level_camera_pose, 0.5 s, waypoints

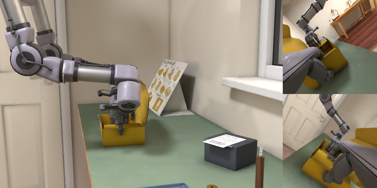R -83 308 1165, -6 93 37, -15 -38 91, 47, tips 15 16 124, 23 78 125, 5 78 125, -14 78 122, -35 78 109. L -119 357 1382, 3 97 -24, -8 24 97, 3, tips 15 -42 122, 22 -60 125, 5 -60 125, -12 -59 121, -31 -61 109. Base. Camera 1180, 0 16 99, 100 1 0
R479577541494593537485462591047t500500500i500500500m500500500r500500500l500500500 L470589595503597476492524597003t500500500i500500500m500500500r500500500l500500500 B500500500

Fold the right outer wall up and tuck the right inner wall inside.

R479583543497598518486482597039t500507499i500496499m500498499r501494500l501495500 L470590595502597476493524597000t505471485i498522490m500509495r500505498l500502500 B501500500
